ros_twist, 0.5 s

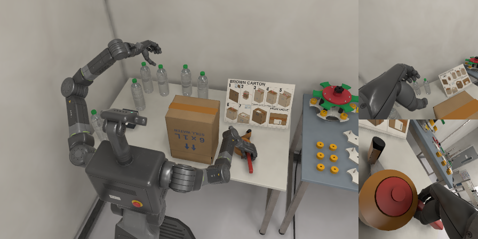R 528 -460 766, -18 -12 -98, 33 -94 6, 16, tips 13 30 125, 21 62 125, 5 62 126, -13 61 122, -29 60 109. L 518 45 1426, 26 -45 -85, -95 3 -31, 58, tips 15 -10 124, 21 -83 125, 4 -83 125, -12 -84 122, -27 -86 109. Base. Camera -555 -462 2228, 64 25 -73, 29 -95 -7

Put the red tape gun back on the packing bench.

right_twist: {linear: {x: 0.000, y: 0.001, z: -0.002}, angular: {x: 0.00, y: -0.02, z: 0.00}}
right_gripper: {position: 0.021}
right_thumb: {thumb_x: -0.008, thumb_y: -0.070, thumb_z: 0.026}
right_index: {index_x: 0.001, index_y: 0.037, index_z: 0.013}
right_middle: {middle_x: 0.000, middle_y: 0.021, middle_z: 0.006}
right_ring: {ring_x: -0.001, ring_y: 0.019, ring_z: 0.005}
right_little: {little_x: 0.001, little_y: 0.009, little_z: 0.001}
left_twist: {linear: {x: 0.001, y: 0.000, z: 0.000}, angular: {x: 0.00, y: 0.00, z: 0.00}}
left_gripper: {position: 0.058}
left_thumb: {thumb_x: 0.000, thumb_y: 0.000, thumb_z: 0.000}
left_index: {index_x: 0.000, index_y: 0.000, index_z: 0.000}
left_middle: {middle_x: 0.000, middle_y: 0.000, middle_z: 0.000}
left_ring: {ring_x: 0.000, ring_y: 0.000, ring_z: 0.000}
left_little: {little_x: 0.000, little_y: 0.000, little_z: 0.000}
cmd_vel: {linear: {x: 0.000, y: 0.000}, angular: {z: 0.000}}
